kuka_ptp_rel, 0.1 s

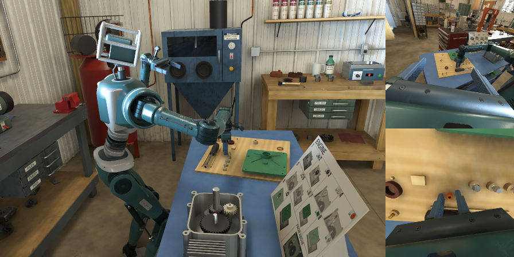R joints 68 61 -76 107 -102 88 74, 435 -291 23, 1 0 -100, -49 -87 0, 28. L joints 48 40 6 132 -81 82 -2, 366 146 391, 41 -88 -24, -91 -39 -12, 110. Torso joints 389. Base. Camera -337 -1382 682, 44 82 -37, 87 -49 -4

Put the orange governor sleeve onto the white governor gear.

R: GRIP(1.7)
